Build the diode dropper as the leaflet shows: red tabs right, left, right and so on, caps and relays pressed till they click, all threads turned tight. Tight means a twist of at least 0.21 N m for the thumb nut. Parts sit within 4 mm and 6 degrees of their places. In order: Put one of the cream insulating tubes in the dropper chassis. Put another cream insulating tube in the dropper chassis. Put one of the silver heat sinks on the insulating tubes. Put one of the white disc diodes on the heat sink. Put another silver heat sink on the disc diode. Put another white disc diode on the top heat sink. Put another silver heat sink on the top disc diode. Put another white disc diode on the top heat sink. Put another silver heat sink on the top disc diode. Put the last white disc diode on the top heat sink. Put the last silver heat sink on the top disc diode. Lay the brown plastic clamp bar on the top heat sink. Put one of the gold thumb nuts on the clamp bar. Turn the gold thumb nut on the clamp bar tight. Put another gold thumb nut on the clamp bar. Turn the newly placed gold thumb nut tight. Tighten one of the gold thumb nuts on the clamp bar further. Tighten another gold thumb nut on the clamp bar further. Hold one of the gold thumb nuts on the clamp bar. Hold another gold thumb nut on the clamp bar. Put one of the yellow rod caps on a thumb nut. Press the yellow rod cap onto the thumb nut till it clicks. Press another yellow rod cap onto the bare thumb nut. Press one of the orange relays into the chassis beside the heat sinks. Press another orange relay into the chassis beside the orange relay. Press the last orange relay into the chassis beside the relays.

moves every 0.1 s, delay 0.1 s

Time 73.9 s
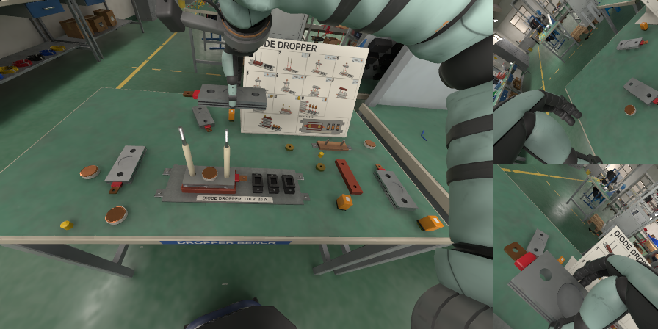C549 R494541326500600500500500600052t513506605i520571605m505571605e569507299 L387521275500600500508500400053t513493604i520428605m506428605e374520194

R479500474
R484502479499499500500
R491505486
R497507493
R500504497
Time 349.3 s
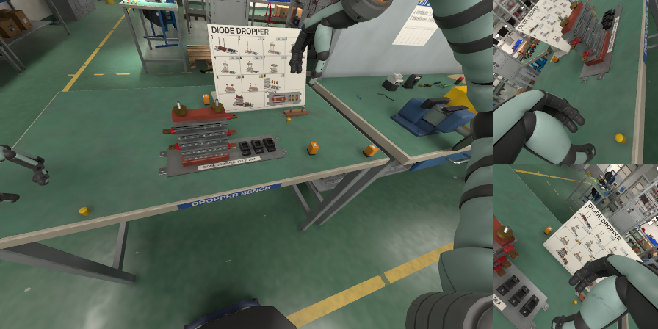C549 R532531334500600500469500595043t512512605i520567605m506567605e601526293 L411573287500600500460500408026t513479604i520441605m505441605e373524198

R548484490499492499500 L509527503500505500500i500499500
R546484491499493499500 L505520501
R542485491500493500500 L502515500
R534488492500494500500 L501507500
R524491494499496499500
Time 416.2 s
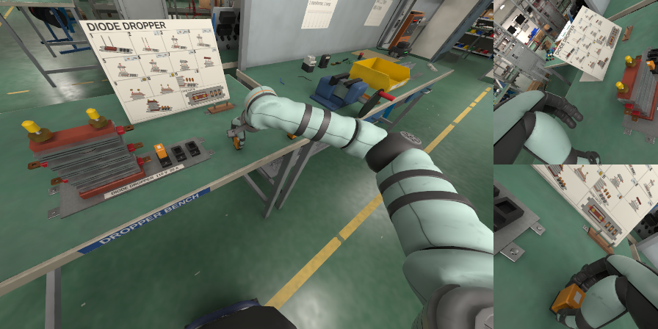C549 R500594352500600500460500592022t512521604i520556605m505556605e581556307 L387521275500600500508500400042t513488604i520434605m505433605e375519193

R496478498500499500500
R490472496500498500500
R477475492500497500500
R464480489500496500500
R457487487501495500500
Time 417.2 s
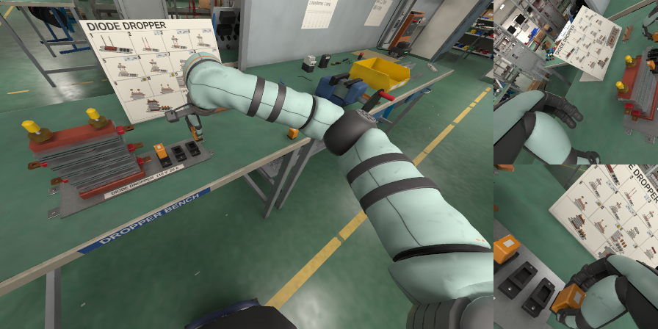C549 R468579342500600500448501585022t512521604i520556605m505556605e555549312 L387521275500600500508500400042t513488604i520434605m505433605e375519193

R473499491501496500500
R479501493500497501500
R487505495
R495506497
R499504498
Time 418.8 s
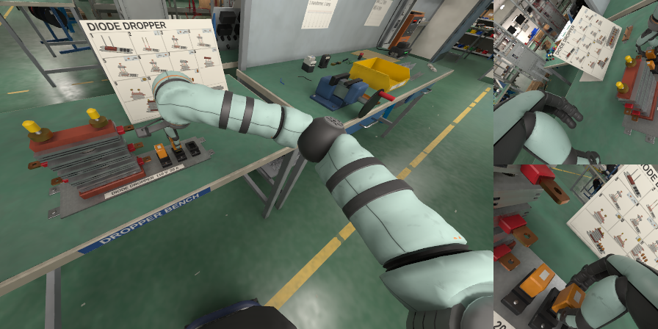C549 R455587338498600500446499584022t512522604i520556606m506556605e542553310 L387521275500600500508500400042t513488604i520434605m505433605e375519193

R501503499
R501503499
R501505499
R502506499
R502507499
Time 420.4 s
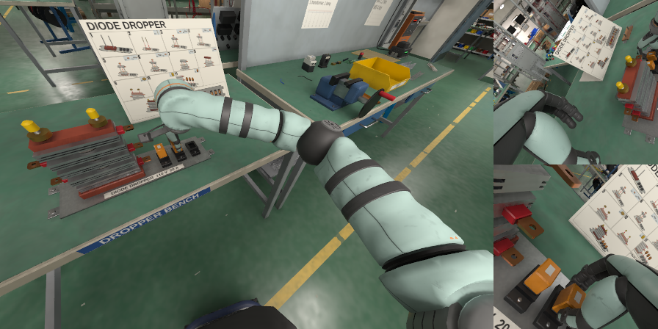C549 R454590338498600500446499584022t512522604i520556606m506557604e542555310 L387521275500600500508500400042t513488604i520434605m505433605e375519192

Rt506532486m498484493
hold
R502498499
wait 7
Rt506531487i498482493m500485494
Rt503516496i499491498m500492498
R502496499t499500500i499500500m499500500
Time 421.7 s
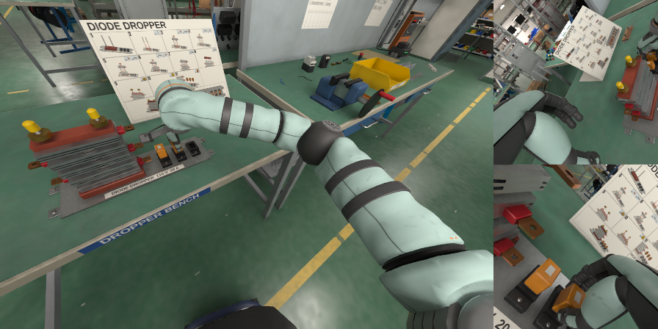C549 R455590338498600500446499584022t512522604i520556606m505557605e543555310 L387521275500600500508500400042t513488604i520434605m505433605e375519192

Rt500499500i500501500m499501500
Rt500499500i500501500m500501500
Rt500499499i500502499m500502499 L502498499
Rt500497499i500503499m500503499
R501498499t500491500i500509500m500510500
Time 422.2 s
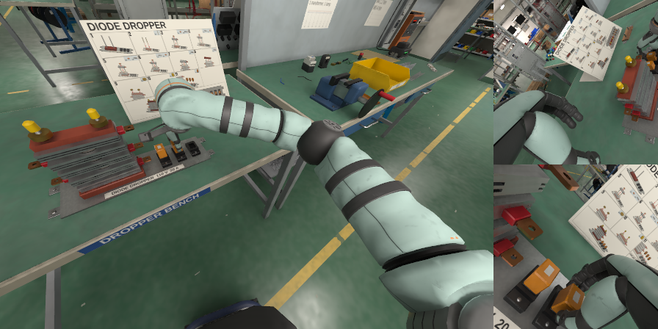C549 R455589339498600500446499584028t512519604i520559606m505560605e542555310 L387521275500600500508500400042t513488604i520434605m505433605e375519193

Rt501491501i500510500m501510501
Ri500507500m501506501
Rm501501500
Rm500499500
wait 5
R501494499
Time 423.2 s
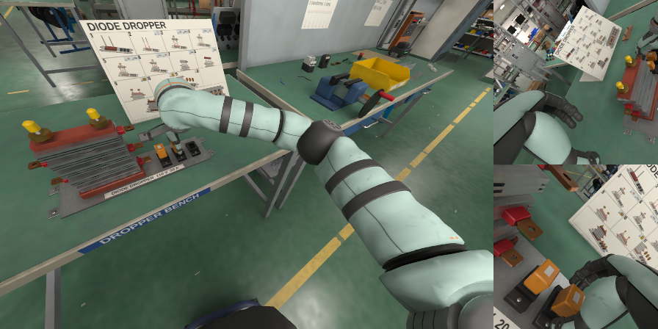C549 R455589339498600500446499584046t513510605i520569605m505568605e542555310 L387521275500600500508500400042t513488604i520434605m505433605e375519193

R501487499
R505478500
R510471502
R522473506
R537479510
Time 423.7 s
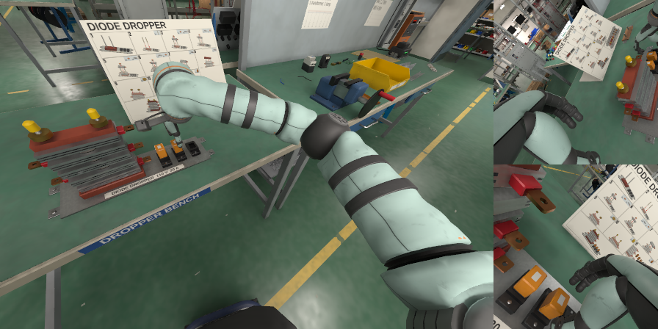C549 R456581339498600500446499584046t513510605i520569605m505568605e544550311 L387521275500600500508500400042t513488604i520434605m505433605e375519193

R546488514
R550494516500499499500
R551498516
R551499515
R551499515
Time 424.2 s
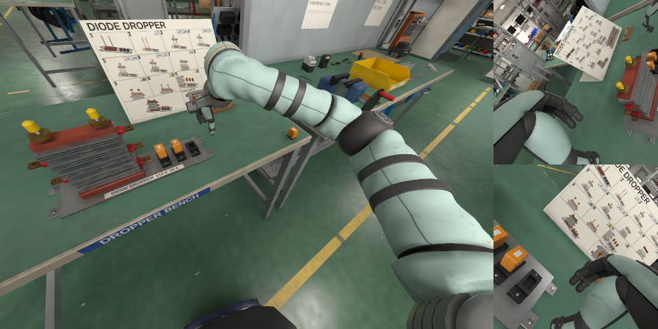C549 R480575347499600500445499584046t513510605i520569605m505568605e565549311 L387521275500600500508500400042t513488604i520434605m505433605e375519193

R552499516
R551499516
R551498516500499499500
R551498515
R550499515
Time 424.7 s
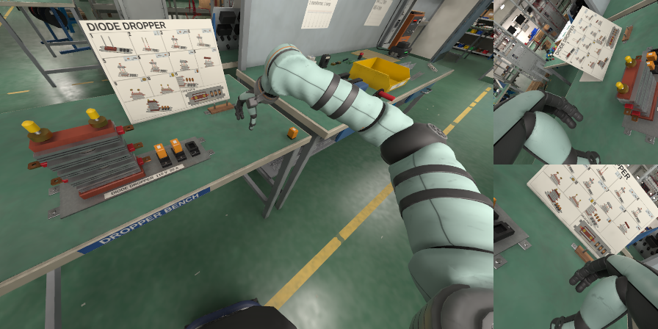C549 R508575356499600500445499583046t513510605i520569605m505568605e587550305 L387521275500600500508500400042t513488604i520434605m505433605e375519193

R550499516
R550498516
R549499515
R547500514500499499500
R541503512
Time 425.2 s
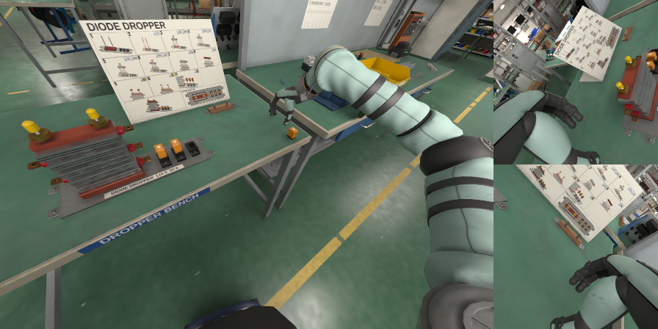C549 R535576365499600500444500583046t513510605i520569605m505568605e602549296 L387521275500600500508500400042t513488604i520434605m505433605e375519193

R534506510
R523510507
R511513503
R503510500
hold
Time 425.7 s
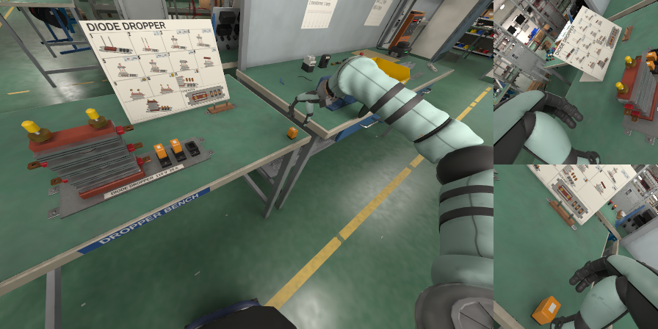C549 R551581370500600500443500583046t513510605i520569605m505568605e607550292 L387521275500600500508500400042t513488604i520434605m505433605e375519193

hold
hold
hold
R501499499
R501500499
R500504499
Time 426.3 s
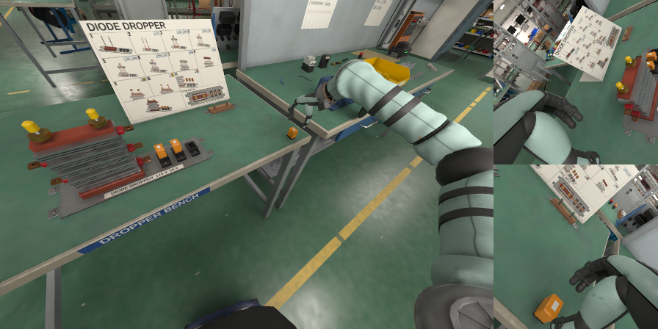C549 R551582370500600500444500583046t513510605i520569605m505568605e607551292 L387521275500600500508500400042t513488604i520434605m505433605e375519193

R499508500
R500511500500499500500
R500512500
R500512500
R500512499
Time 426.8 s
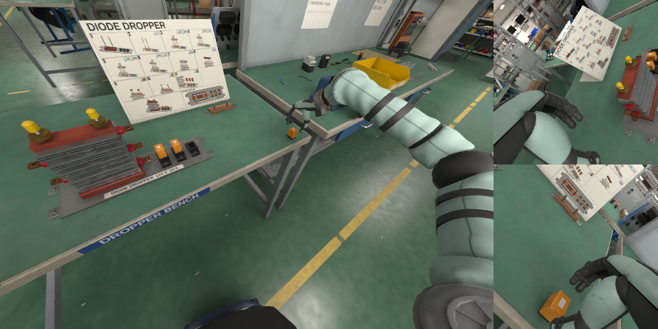C549 R551587370500600500443500582046t513510605i520569605m505568605e607553292 L387521275500600500508500400042t513488604i520434605m505433605e375519193

R500511499
R500509499
R500506499
R500504499
R500502499
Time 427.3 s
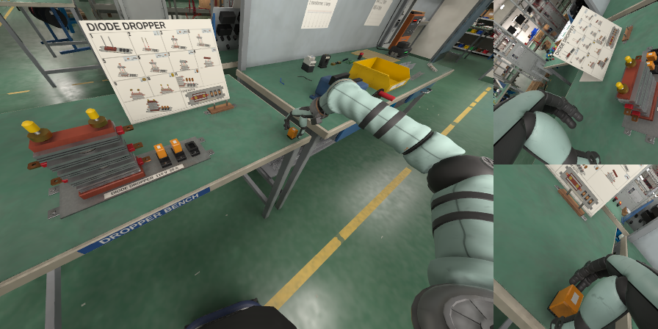C549 R551593370500600500443500582046t513510605i520569605m505568605e607556292 L387521275500600500508500400042t513488604i520434605m505433605e375519193

hold
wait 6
Rt500503500i500497500m500497500
Rt500505500i500495500m500495500
Rm500495500
Rt500505500i500495500m500495500
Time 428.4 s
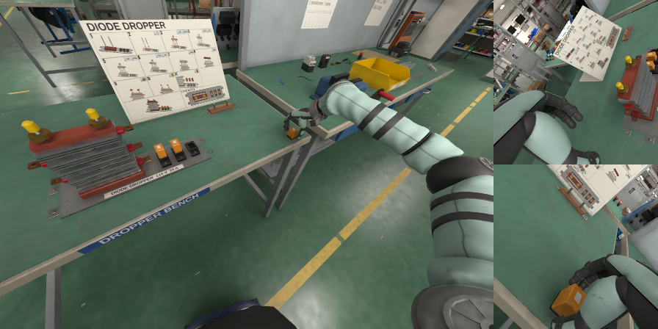C549 R550594370500600500443500582041t513512605i520566605m505566605e607556292 L387521275500600500508500400042t513488604i520434605m505433605e375519193

Rt500505500i500495500m500495500
Ri500495500m500495500
Rt500505500i500495500m500495500
Rt500505500i500495500m500495500
Rt500505500i500495500m500495500
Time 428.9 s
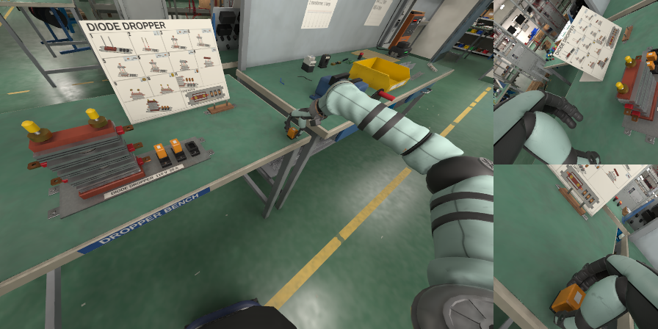C549 R550594370500600500443500582028t513518605i520559605m505558605e607556292 L387521275500600500508500400042t513488604i520434605m505433605e375519193

Rt500502500i500499500m500499500
Rt501512497i500495499m500495498
Rt502523493i499491497m500491496
Rt503529489i498487496m499487494
Rt502527490
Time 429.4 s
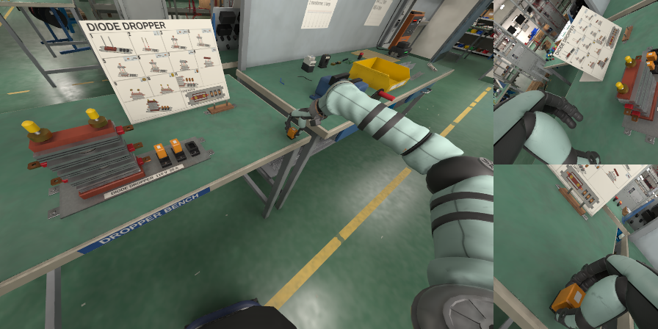C549 R550594370500600500443500582023t513521605i520557605m505556605e607556292 L387521275500600500508500400042t513488604i520434605m505433605e375519193

R500497499t502527489i498486495m499485494
R500491499t502527490i499485495
R499483498m500486494
R493475496
R484471494
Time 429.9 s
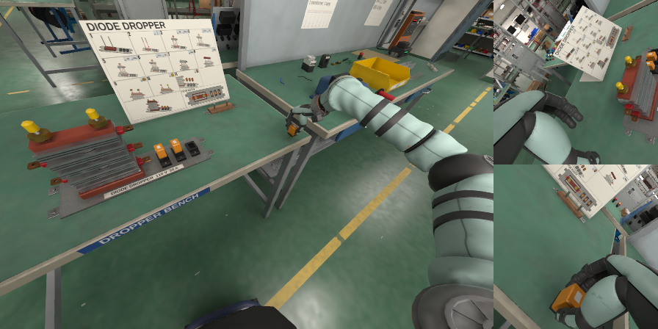C549 R550590370500600500443500582022t513521605i520556605m505556605e607555292 L387521275500600500508500400042t513488604i520434605m505433605e375519193

R469476490
R456484487
R450491485
R449495484
R448496483
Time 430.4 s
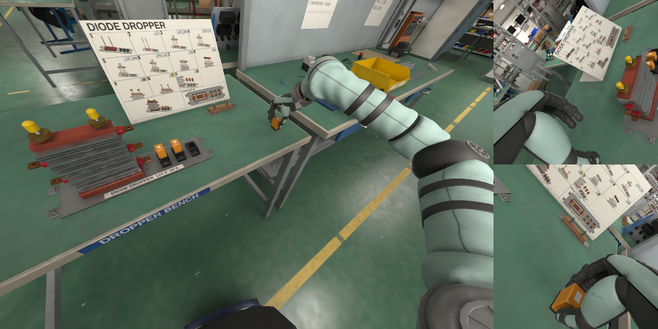C549 R529581364500600500443500582022t513521605i520556605m505556605e600552298 L387521275500600500508500400042t513488604i520434605m505433605e375519193

R448496483
R448496483
R448496483
R449496484
R449497484
